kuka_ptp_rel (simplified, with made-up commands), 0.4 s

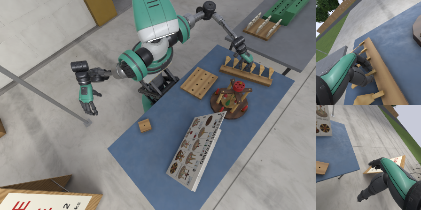R joints -52 30 130 137 -86 110 -155, 111 -508 1075, 0 0 -100, 67 -74 0, 96, tips 15 -12 123, 21 106 124, 4 106 125, -13 107 122, -28 104 102. L joints 44 90 -46 107 60 -47 49, 521 452 811, 2 -4 -100, -96 -30 -1, 17, tips 16 -31 124, 24 -62 126, 6 -63 125, -10 -40 66, -22 -39 60. Torso joints 178. Base. Camera 686 -471 1744, -41 24 -88, 70 70 -13

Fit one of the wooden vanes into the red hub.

L: PTP_REL {A1 -0.42, A2 -0.50, A3 -0.32, A4 -0.38, A5 -0.82, A6 0.54, A7 0.40}
L: GRIP(0.0)
L: SET_thumb({thumb_x -0.5, thumb_y -6.4, thumb_z 0.1})
L: SET_index({index_x 0.1, index_y 9.2, index_z 0.2})
L: SET_middle({middle_x 0.0, middle_y 8.1, middle_z 0.1})
